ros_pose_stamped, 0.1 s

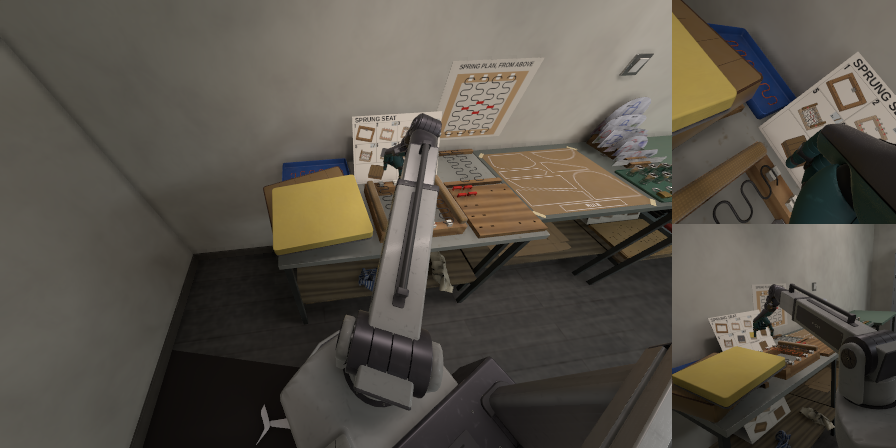R 511 -424 980, -12 -3 -99, 99 -10 -12, 51, tips 15 -1 122, 15 95 121, 6 36 87, -9 31 78, -19 33 70. Base. Camera 20 129 1509, 55 -34 -76, -52 -85 0
pose: {position: {x: 0.5115, y: -0.4238, z: 0.9795}, orientation: {x: -0.739, y: -0.671, z: 0.056, w: 0.031}}
gripper: {position: 0.0512}
thumb: {thumb_x: 0.0149, thumb_y: -0.0005, thumb_z: 0.1223}
index: {index_x: 0.0153, index_y: 0.0951, index_z: 0.1210}
middle: {middle_x: 0.0061, middle_y: 0.0363, middle_z: 0.0869}
ring: {ring_x: -0.0085, ring_y: 0.0311, ring_z: 0.0781}
little: {little_x: -0.0185, little_y: 0.0325, little_z: 0.0704}
base: {forward: 0.0000, left: 0.0000, turn_left: 0.000}

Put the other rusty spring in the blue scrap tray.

pose: {position: {x: 0.4662, y: -0.4726, z: 0.9686}, orientation: {x: -0.799, y: -0.597, z: 0.046, w: 0.047}}
gripper: {position: 0.0511}
thumb: {thumb_x: 0.0148, thumb_y: -0.0006, thumb_z: 0.1223}
index: {index_x: 0.0152, index_y: 0.0953, index_z: 0.1214}
middle: {middle_x: 0.0061, middle_y: 0.0365, middle_z: 0.0875}
ring: {ring_x: -0.0093, ring_y: 0.0313, ring_z: 0.0780}
little: {little_x: -0.0181, little_y: 0.0328, little_z: 0.0710}
base: {forward: 0.0001, left: 0.0000, turn_left: 0.000}
